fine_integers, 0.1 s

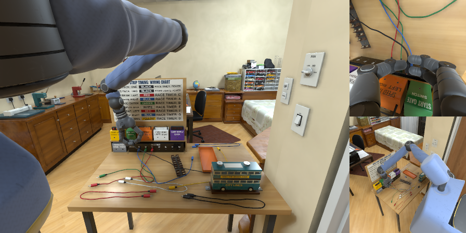R 762 -212 105, 4 -27 -96, 10 96 -26, 3, tips 0 -14 159, 15 9 160, -15 14 161. Base. Camera -121 -425 556, 95 -4 -31, -5 -100 -2
76164,-21172,10488,1387,30587,-4111,274,0,-1379,15886,1517,930,16043,-1517,1361,16106,0,0,0

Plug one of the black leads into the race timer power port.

76870,-18689,6133,1127,30486,-4216,43,0,-195,15170,1517,37,15512,-1517,158,15481,0,0,0
